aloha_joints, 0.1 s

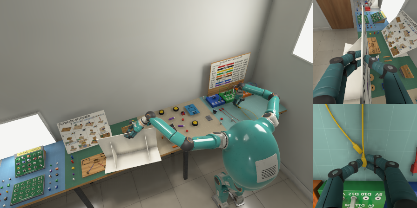R joints 84 73 -53 91 87 -93 -59, 547 -330 851, -1 0 -100, -8 100 0, 5, tips 0 -13 145, 12 9 146, -12 10 146. L joints 81 134 -54 72 -103 73 -39, 288 849 1216, 15 77 -62, 98 -18 2, 0, tips 0 5 145, 12 -11 145, -12 -6 145. Torso joints 398. Base. Camera -692 878 2305, 73 -20 -66, -34 -94 -8
[1.414, 2.345, -0.938, 1.259, -1.802, 1.280, -0.689, 0.00, 0.000, 0.005, 0.145, 0.012, -0.011, 0.145, -0.012, -0.006, 0.145, 1.463, 1.281, -0.917, 1.582, 1.520, -1.621, -1.026, 0.04, 0.000, -0.013, 0.145, 0.012, 0.009, 0.146, -0.012, 0.010, 0.146, 0.398, 0.000, 0.000, 0.000]

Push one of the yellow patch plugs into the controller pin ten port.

[1.413, 2.346, -0.935, 1.261, -1.803, 1.283, -0.688, 0.00, 0.000, -0.021, 0.128, 0.012, 0.010, 0.134, -0.012, 0.021, 0.128, 1.467, 1.255, -0.919, 1.604, 1.508, -1.617, -1.088, 0.00, 0.000, 0.017, 0.127, 0.012, -0.017, 0.131, -0.012, -0.014, 0.132, 0.398, 0.000, 0.000, 0.000]
